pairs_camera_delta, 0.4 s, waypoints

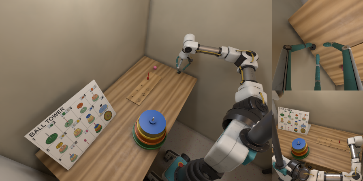R 386 -190 1216, 3 56 83, -100 -6 8, 50, tips 0 -32 199, 27 16 199, -27 16 199. Base. Camera 862, 5 -65 -76

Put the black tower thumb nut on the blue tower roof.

position x=+19 y=-15 z=+42 rotation rx=+0.6 ry=+0.0 rz=-0.1 grip=+1 thumb thumb_x=+0 thumb_y=+0 thumb_z=+0 index index_x=+0 index_y=+1 index_z=+0 middle middle_x=+0 middle_y=+0 middle_z=+0 | base forward=+0 left=+0 turn_left=+0.0
